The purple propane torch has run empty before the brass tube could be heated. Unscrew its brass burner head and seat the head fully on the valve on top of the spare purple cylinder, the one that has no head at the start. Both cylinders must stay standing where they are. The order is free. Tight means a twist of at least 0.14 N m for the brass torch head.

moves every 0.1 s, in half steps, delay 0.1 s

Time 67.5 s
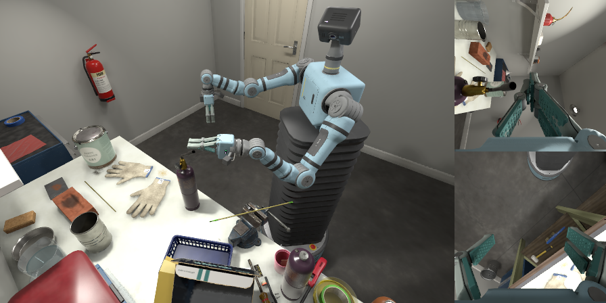C540 R468671533500600500508500400120e525633537 L462627412401489504510401497000e566670410

L498518499501500498500
L496514501
L494514500499500496500
L492516497
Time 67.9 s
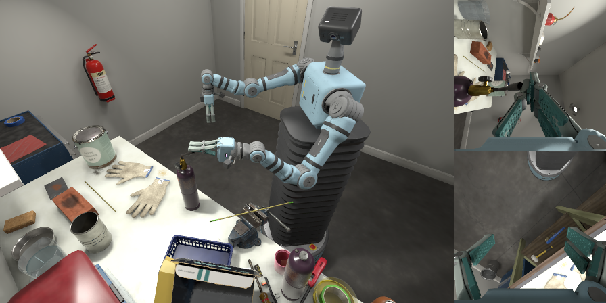C540 R469671533500600500508500400120e525633537 L462629411401489504511401496000e568671410

L492516497
hold
hold
L488516492504498495500
L482516485506498494500
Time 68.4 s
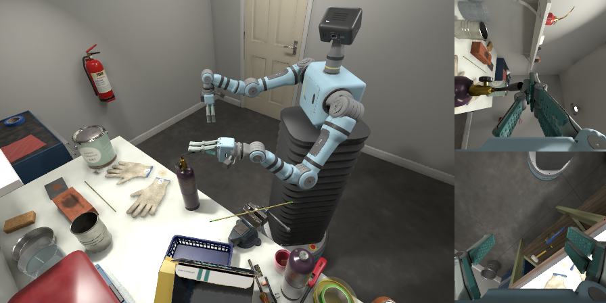C540 R469671533500600500508500400120e525633537 L462629411401489504511401497000e568671410

L474516478509498493500
L466516471512498491500
L452516468513498488500
L442518471514498486500
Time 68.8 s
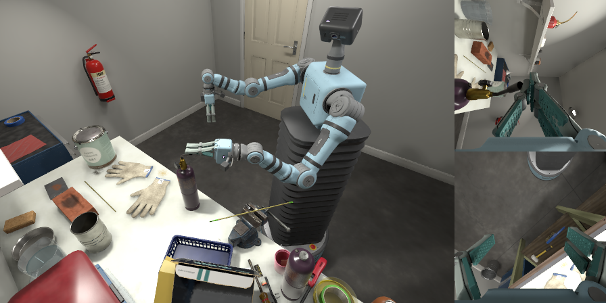C540 R469671533500600500508500400120e525633537 L459629408400491503509401491000e565669408

L435518479512498483500
L434520489511498481500
L434520500507498479500
L435520511504500478500
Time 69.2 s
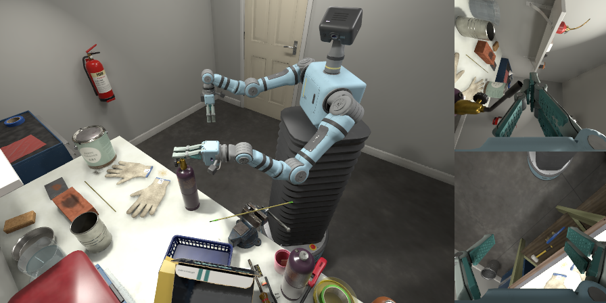C540 R469671533499600500508500400120e525633537 L448629404400499502500401483000e555661409

L438520520502502477500
L441520530499504478500
L447520541497504480500
L456520548494504481500
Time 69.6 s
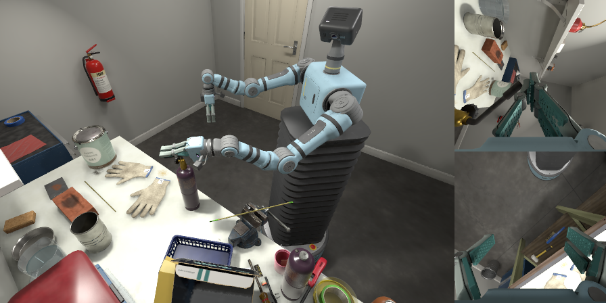C540 R469671533500600500508500400120e525633537 L436629407401511504488402482000e545651415

L466520554491506482500
L475520559489506483500
L485520560488506485500
L495520562486506486500
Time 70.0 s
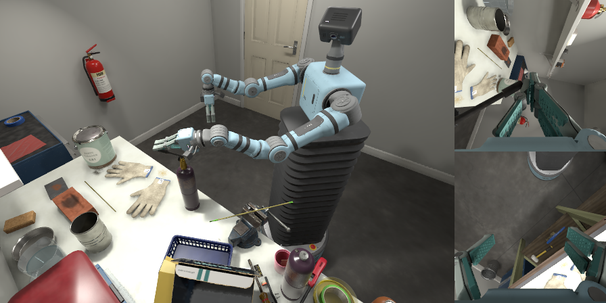C540 R469671533500600500508500400120e525633537 L429629417402521506479403489000e538643422

L507520560484508490500
L516520557484508492500
L524520551484506497500
L533520545484506498500
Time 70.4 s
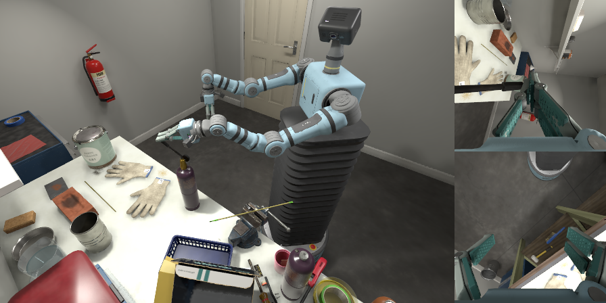C540 R469671534500600500508500400120e525633537 L430629430404526508474403501000e538644430

L540518537485506501500
L544518530486506504500
L548518521489506507500
L553518512490506509500
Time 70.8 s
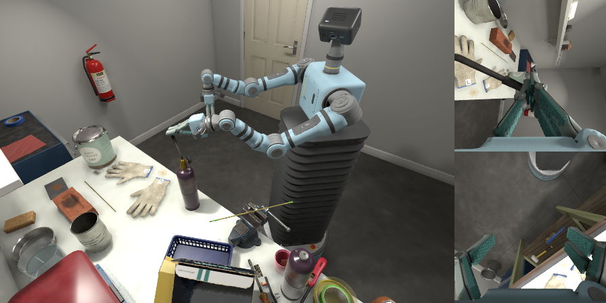C540 R469671534500600500508500400120e525633537 L439629439403523509478403512000e542653436

L554518502492504510500
L554518491494504511500
L550518479496502511500
L546518472500502513500
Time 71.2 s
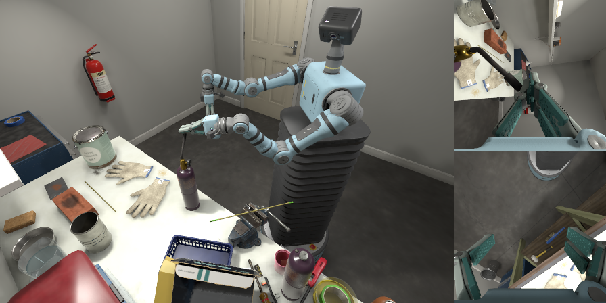C540 R469671534500600500508500400120e525633537 L451629440401513511489402518000e550664437

L543518462502500511500
L537516454507500511500
L527518446509498510500
L521516442512498508500
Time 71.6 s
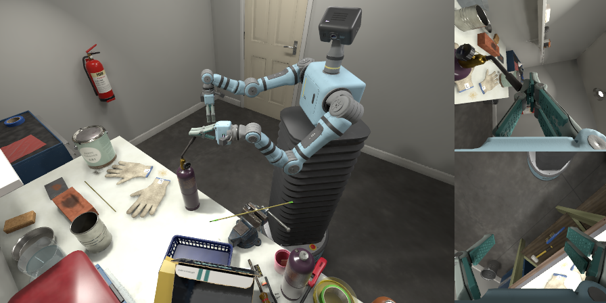C540 R469671534500600500508500400120e525633537 L461629434401501512501401517000e560672429

L511518438513496507500
L502516435515496505500
L492518433516494502500
L482518436518494498500
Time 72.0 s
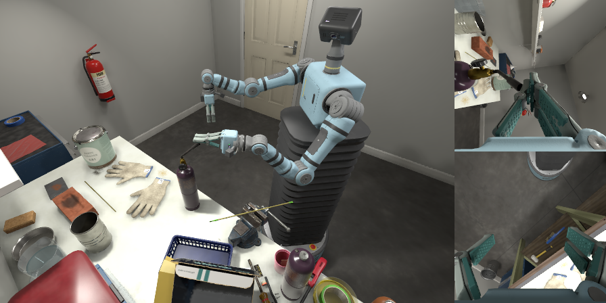C540 R469671534500600500508500400120e525633537 L466629422401491511510401508000e568674415

L471518439518494496500
L461518442520494492500
L452518449519494490500
L445518457517494487500
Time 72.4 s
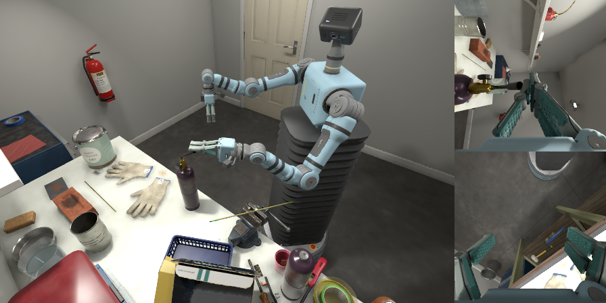C540 R469671533500600500508500400120e525633537 L462629411401489507511401496000e568670408

L442520467516494484500
L437520476513496481500
L435520486511496481500
L434520496507498479500
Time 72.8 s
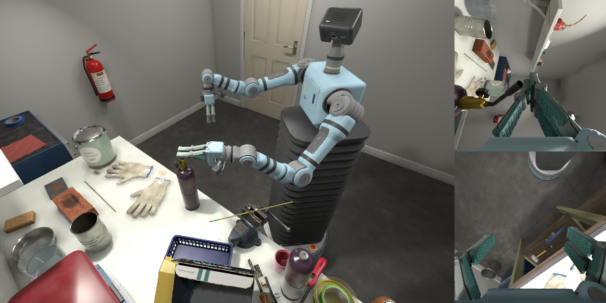C540 R469671533499600500508500400120e525633537 L451629404400496505504401485000e559663408

L433520508505500479500
L436520518504500478500
L441520528499502478500
L449520537497504480500
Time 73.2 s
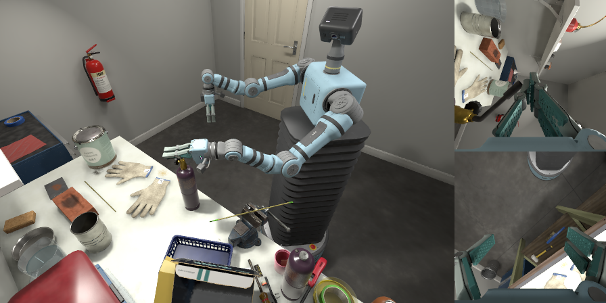C540 R469671533499600500508500400120e525633537 L439629405400507505492402481000e548654413

L454520545494504481500
L462520552492506480500
L473520558490506481500
L483520562486506485500
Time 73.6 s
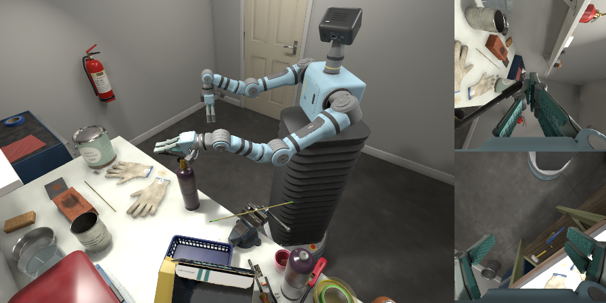C540 R469671533500600500508500400120e525633537 L430629414402518507481403486000e540645419

L493520561485506488500
L504520561484508490500
L515520558486508493500
L524520553485508495500
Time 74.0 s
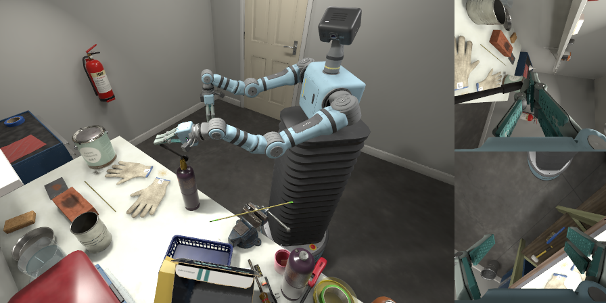C540 R469671534500600500508500400120e525633537 L429629426404525509475403497000e537643427

L533520545484508498500
L538518537485506501500
L538518526489506502500
L533518516490504503500
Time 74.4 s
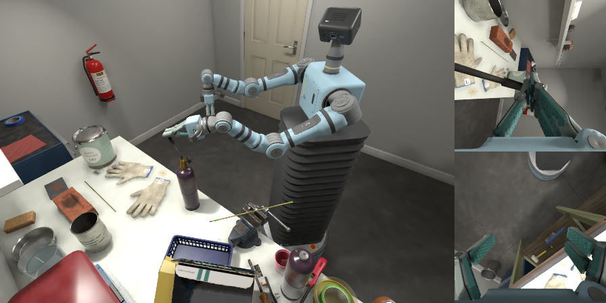C540 R469671534500600500508500400120e525633537 L436629437404525511476403509000e540650433

L525518509493504502500
L518518504496504501500
L509518499
hold
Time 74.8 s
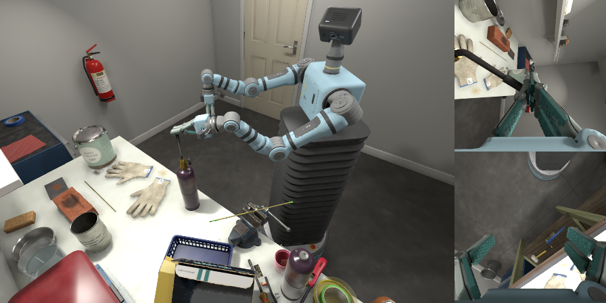C540 R469671533500600500508500400120e525633537 L442630440403521512481403515000e544656435

hold
L503514497499500497500
L511514500498502499500
L522514499497502503500
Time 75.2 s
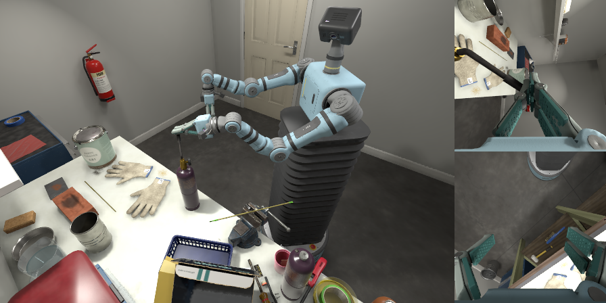C540 R469671534500600500508500400120e525633537 L443630440403520513482403516000e545657435

L533514497496504505500
L544514490495504509500
L549514481497506509500
L543514475499506510500
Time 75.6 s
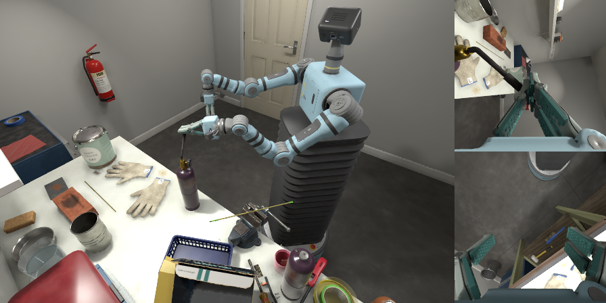C540 R469671534500600500508500400120e525633537 L451630440402514515489402519000e550663434

L531514473502506507500
L519514475502508505500
L512514479502510501500
L502518484499512496500
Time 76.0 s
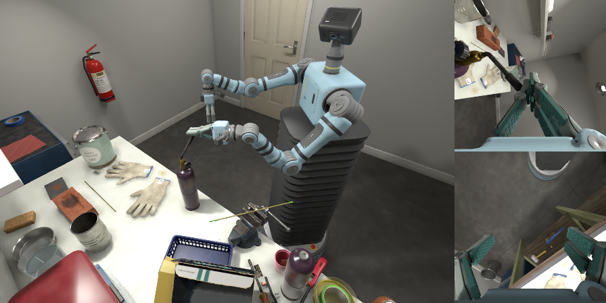C540 R469671533500600500508500400120e525633537 L459630436402506521498402519000e557669426

L497522484498516493500
L497526480498524493500
L499528474500530494500
L498528470501532492500
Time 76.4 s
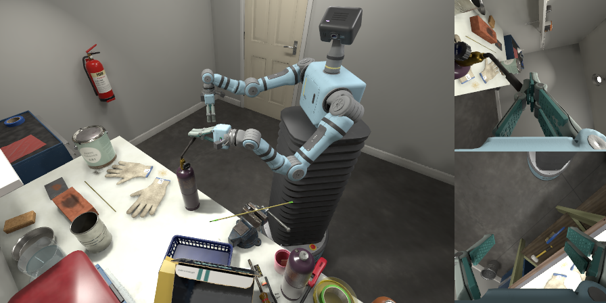C540 R469671534500600500508500400120e525633537 L461630434406506533501402519000e559667416

L499528468501534492500
L497526467498534493500
L495526466498532493500
L493526466498532493500
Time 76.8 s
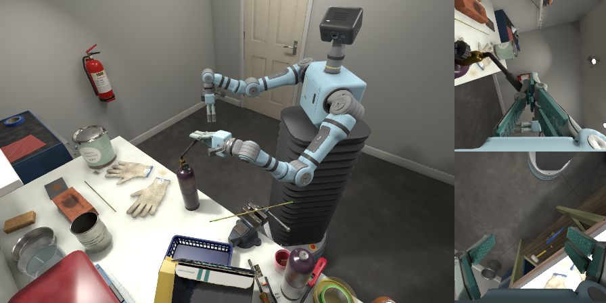C540 R470671534499600500508500400120e525633537 L463630430417505556505402517000e559661403

L492526468498532495500
L491526471498524495500
L488526479498512495500
hold
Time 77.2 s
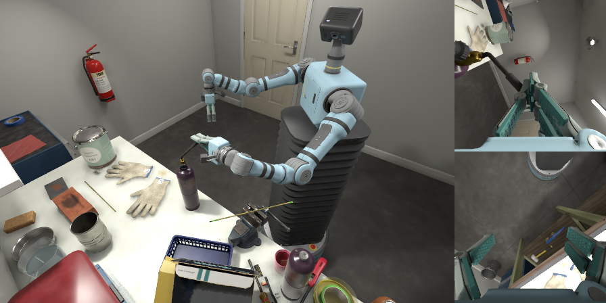C540 R470671534499600500508500400120e525633537 L465630426432505573510402515000e555653399

hold
hold
L485526488496500492500
L485528488496502492500
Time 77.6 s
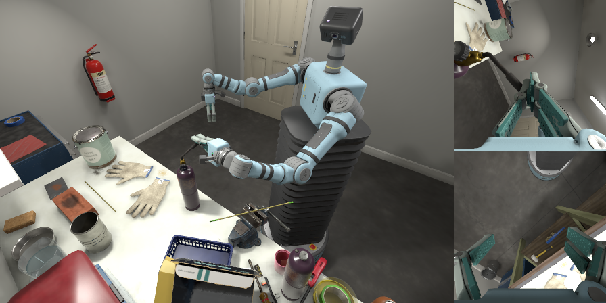C540 R470671534499600500508500400120e525633537 L465630425433505574510402515000e554652399

L486528486496506494500
L486528485498508495500
L487528483498508495500
L484528484498506495500
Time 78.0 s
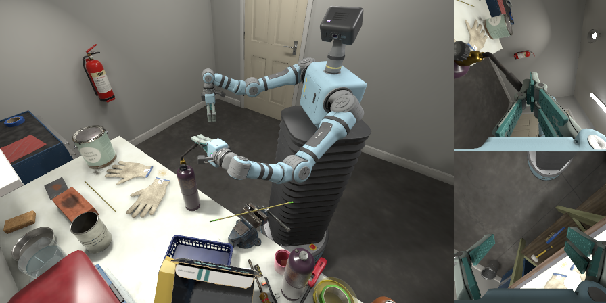C540 R470670534499600500508500400120e525633537 L465630425437506577510402516000e553649398

L484528484498506495500
L484528486498506495500
L485528488498504495500
L484528490
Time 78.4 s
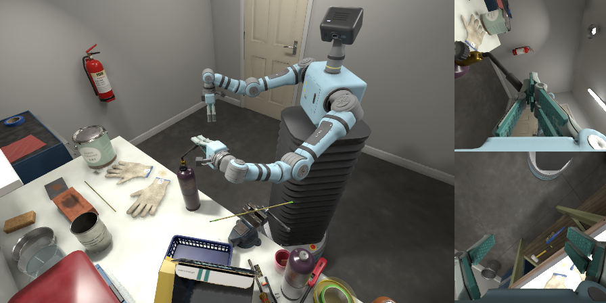C540 R470670534499600500508500400120e525633537 L465630423441506580511402515000e551646398

hold
hold
hold
L487520493
L492512497497498497500
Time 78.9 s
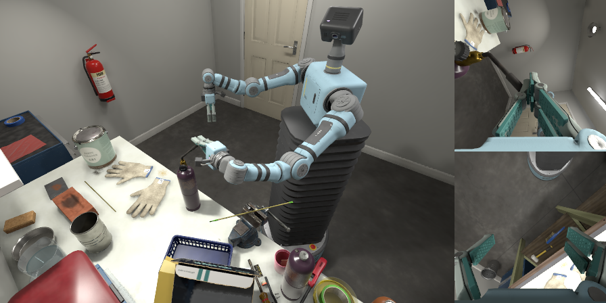C540 R470670534499600500508500400120e525633537 L465630423442506581511402515000e550645398

L496504499498500499500
L498498499
L500490500
L500480500
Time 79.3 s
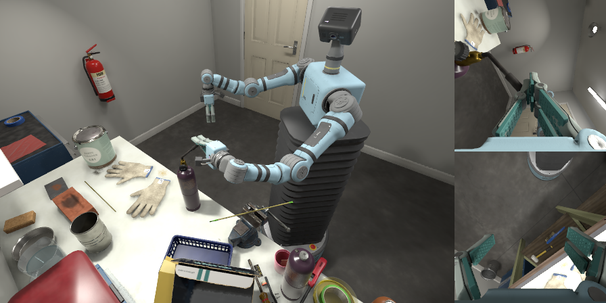C540 R469671533500600500508500400120e525633537 L465630423442506581511402515000e552646397

L502470501499500502500
L505466498496500501500
L516474478482502490500
L528484457467504480528
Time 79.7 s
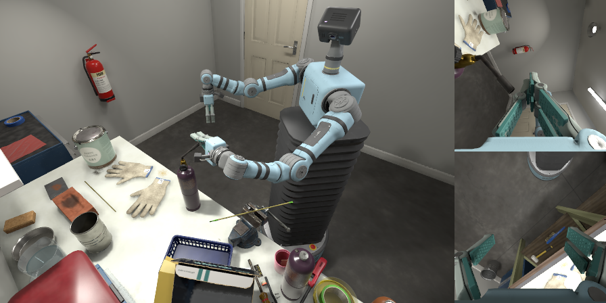C540 R468671533500600500508500400120e525633537 L465625423442507581511402517000e551644397

L532492452464502477500
L530494456469500479540
L528496463475500481540
L528494468475500481540
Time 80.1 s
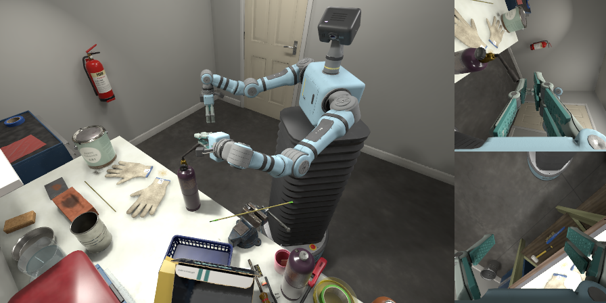C540 R468671533500600500508500400120e525633537 L471622414445533577497407538023e549634393

L528494469477498481528
L525494473479498482500
L514498484
L506500494495500496500
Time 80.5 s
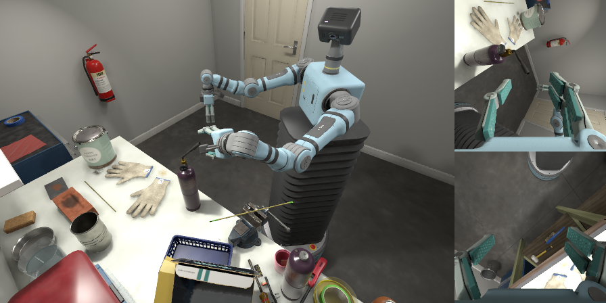C540 R468671533500600500508500400120e525633537 L477621407450551570485415551070e548627391

hold
L500500500
hold
hold
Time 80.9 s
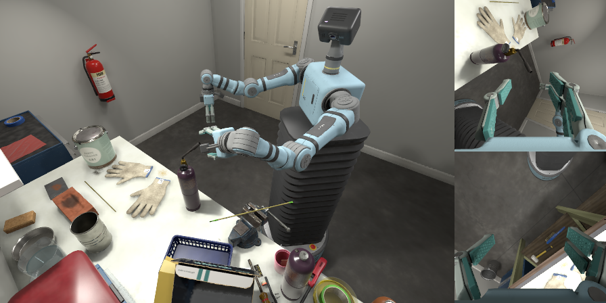C540 R468671533500600500508500400120e525633537 L477621406450553568484417553070e548626391

hold
hold
hold
hold
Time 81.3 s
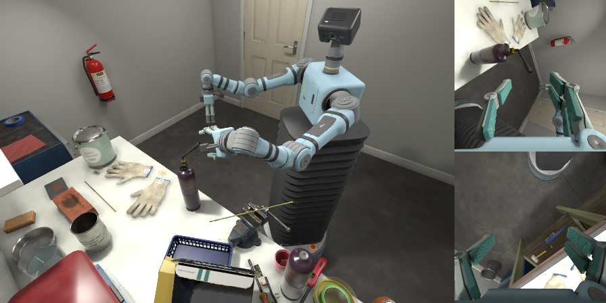C540 R468671533500600500508500400120e525633537 L477621407450553569484417553070e548626391

hold
hold
hold
hold
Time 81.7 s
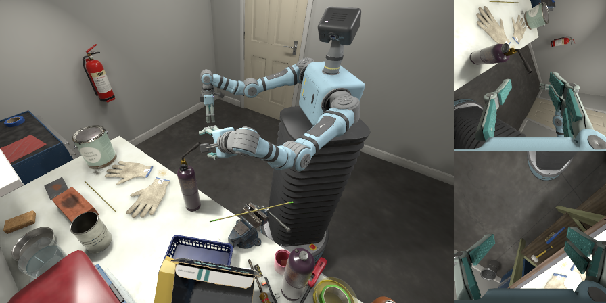C540 R468671533500600500508500400120e525633537 L477621407450553569484417553070e548626391

done
